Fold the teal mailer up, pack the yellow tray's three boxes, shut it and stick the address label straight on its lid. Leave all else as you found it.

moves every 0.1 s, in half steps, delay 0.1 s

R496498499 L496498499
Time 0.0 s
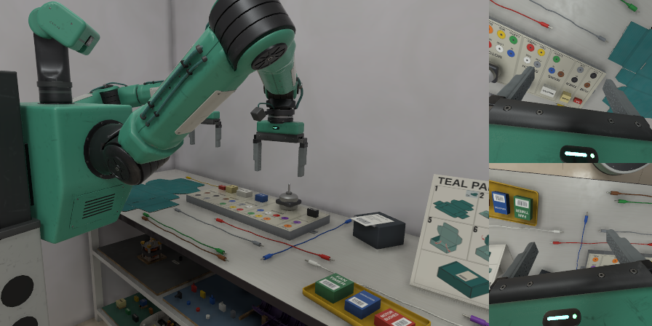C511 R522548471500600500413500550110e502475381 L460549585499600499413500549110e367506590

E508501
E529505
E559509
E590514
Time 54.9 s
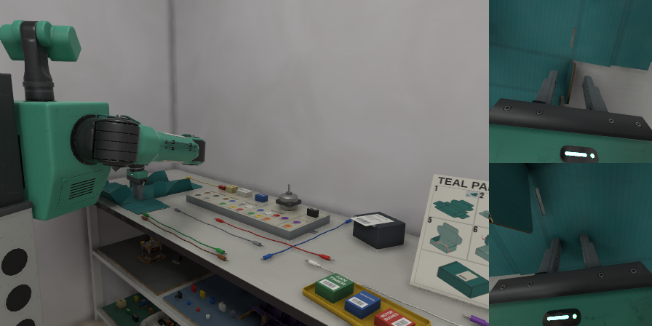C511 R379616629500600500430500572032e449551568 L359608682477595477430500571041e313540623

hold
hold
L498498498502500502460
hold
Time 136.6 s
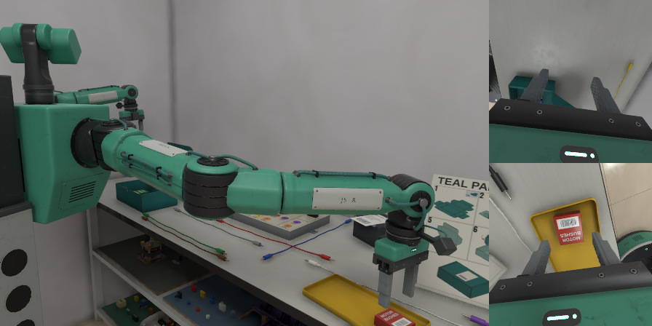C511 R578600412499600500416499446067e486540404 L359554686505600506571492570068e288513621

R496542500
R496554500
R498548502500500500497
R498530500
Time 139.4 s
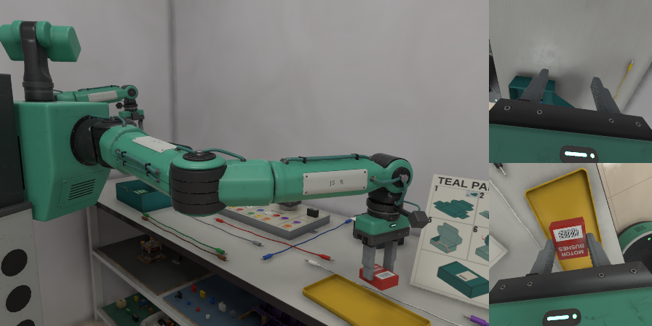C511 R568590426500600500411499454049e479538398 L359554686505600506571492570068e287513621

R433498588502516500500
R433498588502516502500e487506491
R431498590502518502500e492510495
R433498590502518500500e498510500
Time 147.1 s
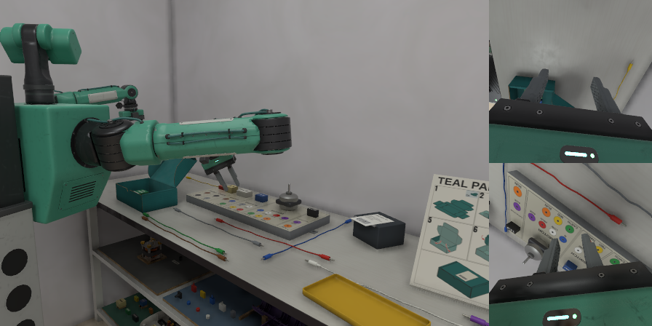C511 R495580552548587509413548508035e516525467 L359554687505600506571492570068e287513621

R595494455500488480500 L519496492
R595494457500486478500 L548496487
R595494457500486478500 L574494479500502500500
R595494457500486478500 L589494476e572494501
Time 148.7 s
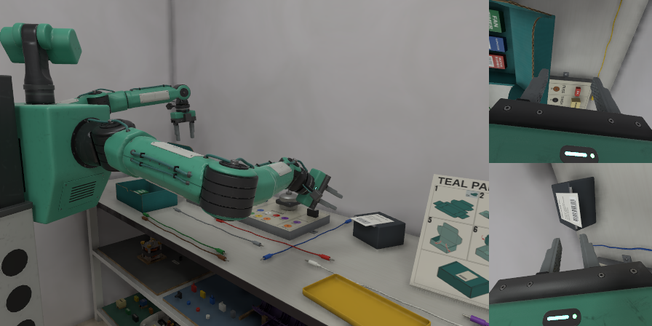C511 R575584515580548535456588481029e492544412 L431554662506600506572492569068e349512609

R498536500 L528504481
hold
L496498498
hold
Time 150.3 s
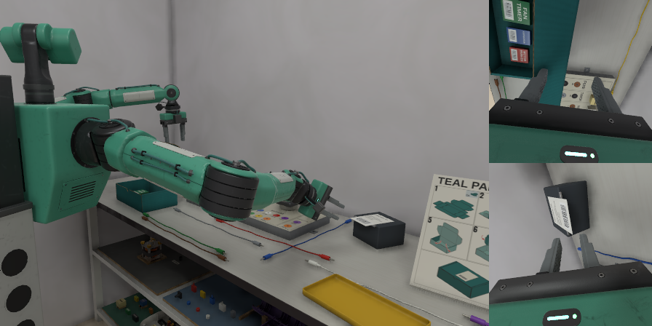C511 R575589516580548536456588481029e493544412 L417554644503600504573495569071e327510618

R498498500 L454516455493500505500
L456520460493500505500
L459524462493500505500
L463528466493500507491
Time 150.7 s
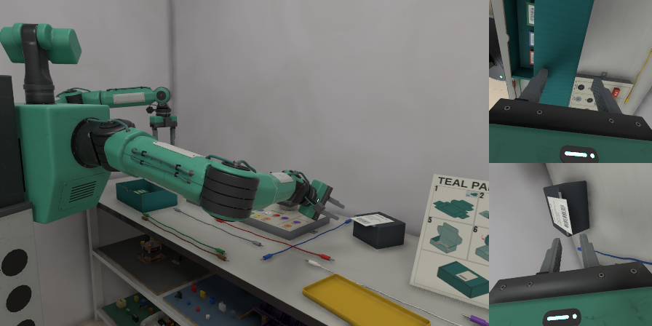C511 R575589516580548536456588481029e493544413 L407559633499600499572501569071e315512621

L465530466493500507500
L463530466493500507472e480508504
L458542460489500511500
L452550457489500511496
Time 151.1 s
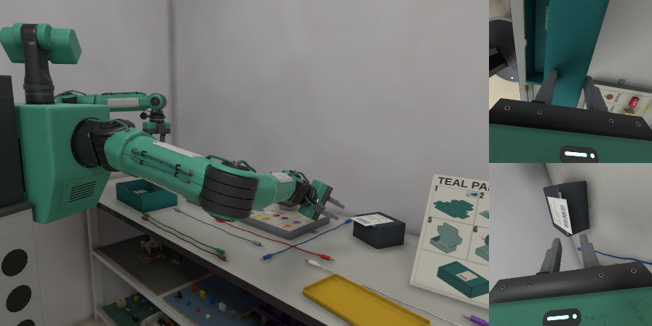C511 R575589516580548536456588481029e493544413 L400565627493600495572509569040e311513621

L461542466500500500500
L474526477511500487500
L480520482518500482500
L481520484520500480497
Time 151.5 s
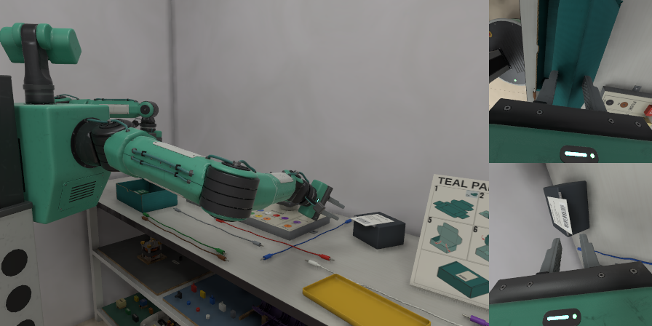C511 R575589516580548536456588481029e493544413 L392573619498600499573502569039e300518623

L481522484520500478496
L480526482522500476500
L480528482522500476500e444512497
L479530484522500476500
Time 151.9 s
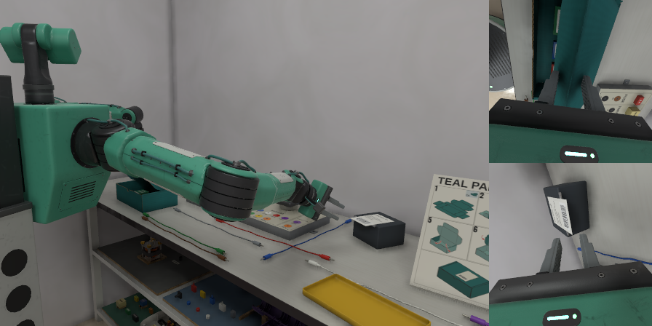C511 R575589516580548536456588481029e493544413 L389578616513598514571481568036e290520622

L481532486523500474500
L483532486522500476500
L485534489524500476500
L487534489524500476500
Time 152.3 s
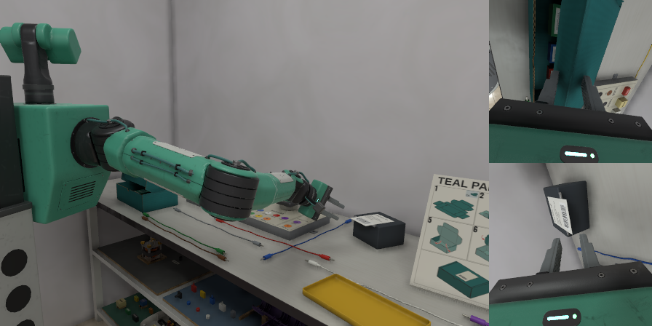C511 R575589516580548536456588481029e493544413 L385586613534588534564452561036e277527621

L489536491522502476500
L491532491518502478507
L493520493502500496500
L494506497484500517506e519476508
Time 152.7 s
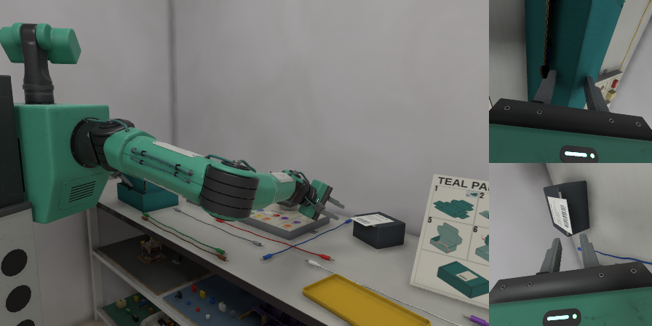C511 R575589516580548536456588481029e493544413 L383592611546578543556437554045e272535620

L494502497475500526500
L493500493475500528507
L489502491477500526500
L489504491478500522507
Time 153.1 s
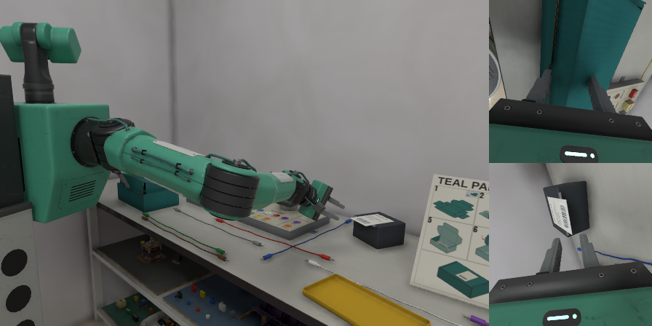C511 R575589516580548535456588481029e493544413 L382593610528592527567461563058e278528621

L489504491480500520500
L487504489480500522509
L487510487478500522500
L487516489480500522500
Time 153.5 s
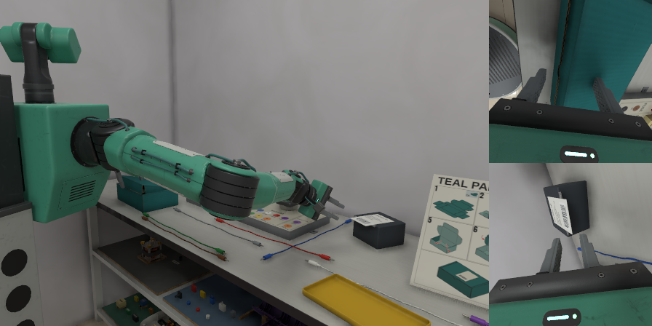C511 R575589516580548535456588481029e493544413 L380594608514598514571481567075e282527622

L489524491484500519500
L492524495489500511500
L496518498493500505500e514504501
L498510500
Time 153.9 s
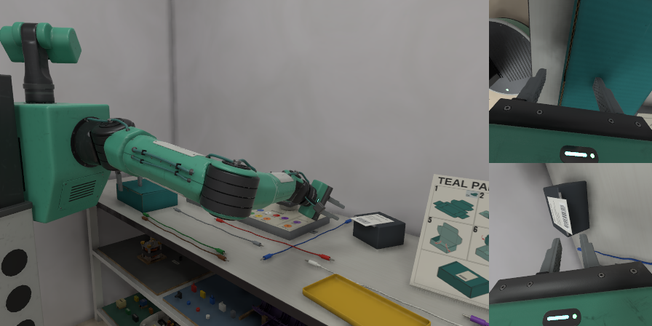C511 R575589516580548535456588481029e493544413 L378599606502600502573497569075e287528623

L498504500
hold
hold
R516512502500502500500 L498468500
R536528503 L499436506498500498486
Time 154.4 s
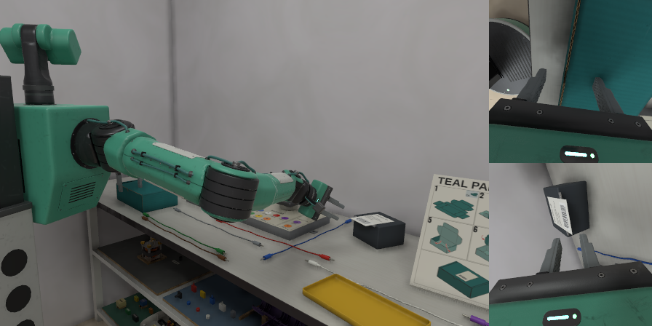C511 R576589516580548535456588481029e494545414 L378599606502600502573497569075e287527623

R554534507500502500500 L505432531491500491500
R559530510500504500500 L510446559479500484479
R551516515 L515462576474500479500
R537504514500500498471e526476539 L516474582472500477484e482522498
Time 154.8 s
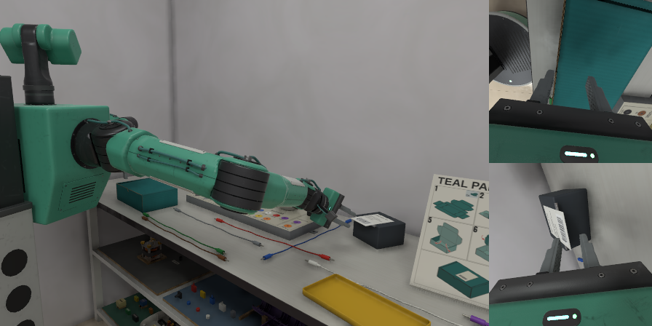C511 R587596517581548534456588482029e499542420 L380586613508599494573498569043e282525622

R520494506 L516478582472500475500e492522499
R504490500500500500500 L517480578474500475491
L514482566480500480500
R496498498 L509486549485500485500
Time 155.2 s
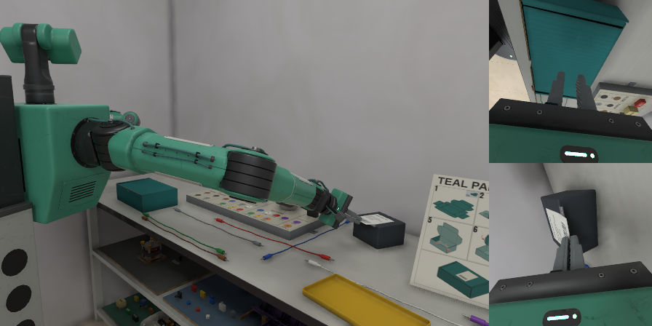C511 R592596520582547534456588483002e502540425 L385581634527592471573500569018e281532622

L504494524491500491500
L499496506
L498498498
hold
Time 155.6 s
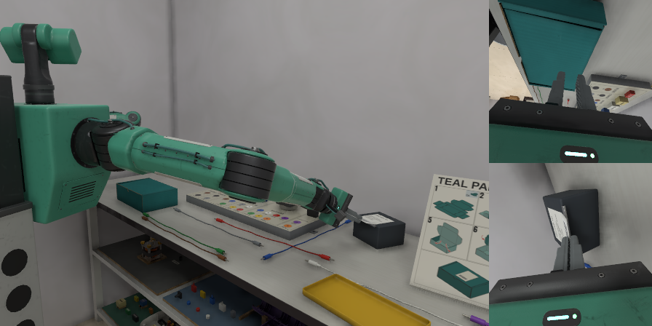C511 R592595520582547534457588483001e502540425 L386580639532588466573500569018e282534622

hold
hold
R488468495
R481434492
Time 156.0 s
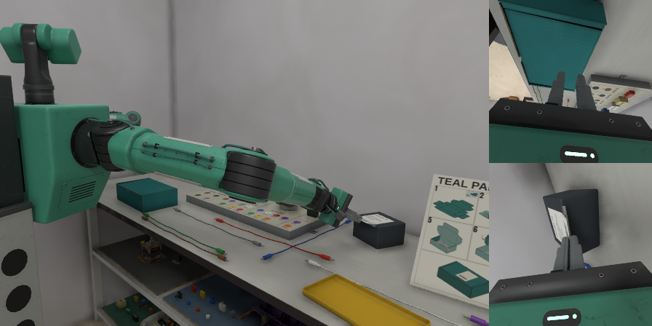C511 R592593520582547534457588483000e501540424 L386580639532588466573500569018e281534622

R467410489
R460404494
R442426517498496502500e489502485
R424452539498494504500e498504498 L500500500
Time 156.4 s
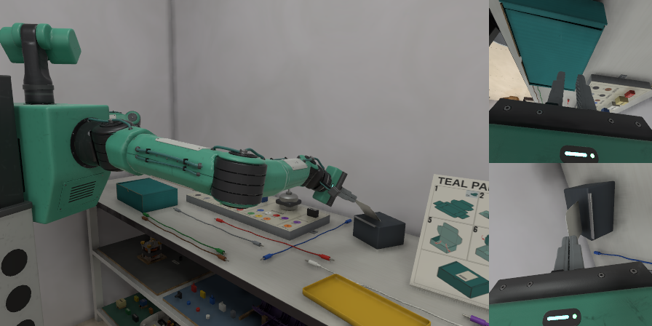C511 R583575520581548534456588481000e497540417 L386580638532588466573500569018e281534622

R413468552498494504500e507498509
R410478556498494502500e514494519
R408482557498494504500e519494528
R408484555498492504500e521490532
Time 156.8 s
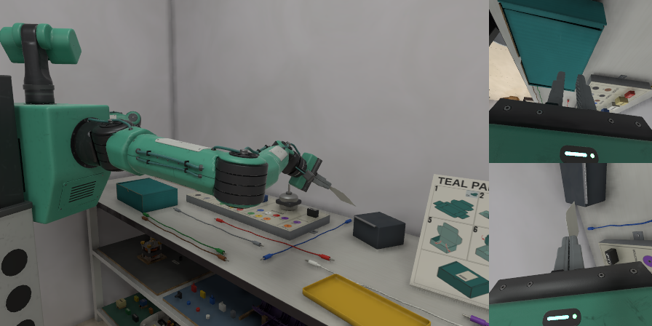C511 R566571530578551537455586478000e498540419 L386580638532588466573500569018e282534622

R408484555498492504500e523490534
R408484557498492504500
R410482558498494504500
R410482556498494504500
